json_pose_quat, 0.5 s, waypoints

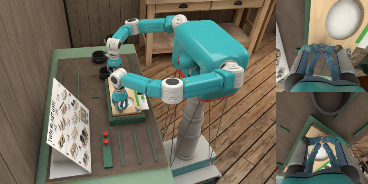R 479 -239 118, 0 -1 -100, -95 32 0, 14, tips 0 -14 123, 14 0 123, 0 14 123, -13 0 123. L 533 59 119, -1 0 -100, -67 -74 1, 13, tips 0 13 123, 14 0 123, 0 -13 123, -14 0 123. Base. Camera 798 1040 1135, -26 -70 -67, -94 33 2
{"right": {"position": [0.479, -0.239, 0.118], "rotation": [0.002, 0.583, -0.813, 0.002], "gripper": 0.014, "thumb": [0.000, -0.014, 0.123], "index": [0.014, 0.000, 0.123], "middle": [0.000, 0.014, 0.123], "ring": [-0.013, 0.000, 0.123]}, "left": {"position": [0.533, 0.059, 0.119], "rotation": [0.003, 0.933, -0.360, -0.005], "gripper": 0.013, "thumb": [0.000, 0.013, 0.123], "index": [0.014, 0.000, 0.123], "middle": [0.000, -0.013, 0.123], "ring": [-0.014, 0.000, 0.123]}, "base": [0.000, 0.000, 0.000]}

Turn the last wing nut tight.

{"right": {"position": [0.480, -0.239, 0.118], "rotation": [0.001, 0.919, -0.394, 0.002], "ring": [-0.013, 0.000, 0.122]}, "left": {"position": [0.533, 0.060, 0.119], "rotation": [0.001, 0.985, 0.175, -0.005]}}
